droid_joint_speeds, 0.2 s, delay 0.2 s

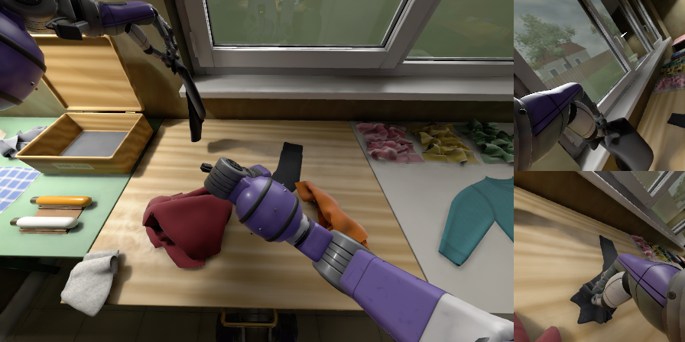R joints 55 1 -55 98 -17 -115 86, 464 5 806, 2 -1 -100, 75 -66 3, 0, tips 15 36 125, 21 49 125, 4 50 126, -12 47 122. L joints 99 53 -50 83 102 -51 -27, 648 206 1132, 36 -36 -86, -61 61 -51, 2, tips 14 -32 125, 20 -48 125, 4 -50 126, -13 -47 121. Torso joints 420. Base. Head 0 53. Camera 165 0 1293, 61 0 -80, 0 -100 0

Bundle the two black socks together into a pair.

[-0.11, -0.01, 0.01, 0.12, -0.12, -0.02, -0.09, 1.00, 0.000, 0.000, 0.000, 0.000, 0.000, 0.000, 0.000, 0.000, 0.000, 0.000, 0.000, 0.000, 0.01, 0.00, 0.01, 0.00, 0.00, 0.00, -0.01, 1.00, 0.000, 0.000, 0.000, 0.000, 0.000, 0.000, 0.000, 0.000, 0.000, 0.000, 0.000, 0.000, -0.003, 0.000, 0.000, 0.00, 0.00, 0.00]
